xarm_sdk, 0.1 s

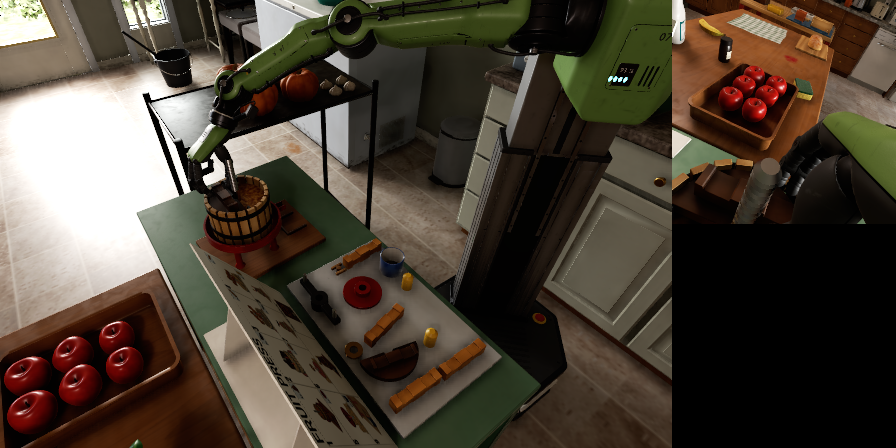R 245 -790 209, 16 17 -97, 73 -68 0, 34, tips 15 23 124, 23 71 125, 7 71 126, -10 40 66. Base. Camera 904 -361 771, -71 -16 -68, -21 98 -2
arm.set_servo_cartesian([245.4, -790.1, 208.9, 179.7, -13.3, 47.0])
arm.set_gripper_position(297)
arm.move_thumb(14.6, 22.6, 124.3)
arm.move_index(23.3, 70.9, 125.4)
arm.move_middle(6.8, 71.4, 125.6)
arm.move_ring(-10.1, 40.5, 65.6)
base.move(0.0, 0.0, 0.0)

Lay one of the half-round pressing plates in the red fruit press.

arm.set_servo_cartesian([243.3, -801.0, 236.1, 179.3, -13.0, 48.4])
arm.set_gripper_position(296)
arm.move_thumb(14.7, 22.0, 124.3)
arm.move_index(23.4, 71.6, 125.2)
arm.move_middle(5.8, 70.8, 125.6)
arm.move_ring(-10.2, 40.9, 65.2)
base.move(0.1, 0.0, 0.0)
